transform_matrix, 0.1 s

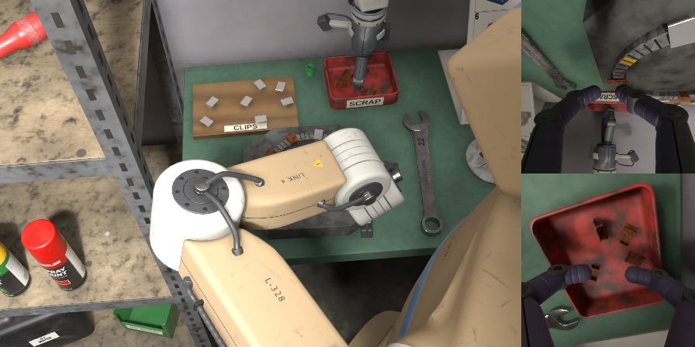R 450 -321 34, 0 -1 -100, 45 -90 1, 31, tips 0 -24 131, 0 24 131. L 310 -127 71, 36 -57 -74, 78 61 -9, 14, tips 0 16 146, 0 -15 147. Base. Camera 44 373 896, 40 -39 -83, -76 -65 -6
right matrix: 0.895 0.445 -0.001 0.450 0.445 -0.895 -0.006 -0.321 -0.004 0.005 -1.000 0.034; gripper: 0.031; thumb: 0.000 -0.024 0.131; index: 0.000 0.024 0.131
left matrix: -0.506 0.785 0.357 0.310 0.551 0.613 -0.566 -0.127 -0.663 -0.090 -0.743 0.071; gripper: 0.014; thumb: 0.000 0.016 0.146; index: 0.000 -0.015 0.147
base: 0.000 0.000 0.000

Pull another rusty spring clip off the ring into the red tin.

right matrix: 0.895 0.445 -0.002 0.450 0.445 -0.895 -0.007 -0.321 -0.005 0.006 -1.000 0.034; thumb: 0.000 -0.024 0.130; index: 0.000 0.024 0.130
left matrix: -0.507 0.785 0.357 0.310 0.551 0.613 -0.566 -0.127 -0.663 -0.090 -0.743 0.071
